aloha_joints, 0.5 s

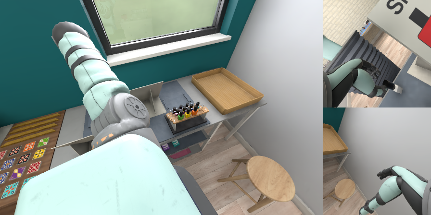R joints 117 73 -76 99 -120 102 -158, 494 -200 558, 0 0 -100, 100 0 0, 81, tips 13 -10 103, 18 89 104, 3 90 105. L joints 45 118 -137 131 142 -26 -158, -43 384 111, 0 0 -100, 39 92 0, 30, tips 12 -19 104, 18 -61 106, 4 -61 105. Torso joints 308. Base. Head 60 48. Camera 63 69 673, 29 58 -76, 86 -50 -5
[0.794, 2.053, -2.395, 2.290, 2.479, -0.450, -2.755, 0.37, 0.012, -0.019, 0.104, 0.018, -0.061, 0.106, 0.004, -0.061, 0.105, 2.045, 1.268, -1.321, 1.734, -2.096, 1.778, -2.754, 1.00, 0.013, -0.010, 0.103, 0.018, 0.089, 0.104, 0.003, 0.090, 0.105, 0.308, 0.000, 0.000, 0.000, 1.045, 0.837]

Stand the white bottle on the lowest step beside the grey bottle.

[0.791, 1.891, -2.451, 2.209, 2.772, -0.341, -3.047, 0.37, 0.013, -0.018, 0.104, 0.018, -0.061, 0.105, 0.004, -0.060, 0.105, 2.046, 1.270, -1.321, 1.736, -2.095, 1.778, -2.753, 1.00, 0.013, -0.010, 0.103, 0.018, 0.089, 0.104, 0.003, 0.090, 0.105, 0.308, 0.000, 0.000, 0.000, 1.043, 0.836]
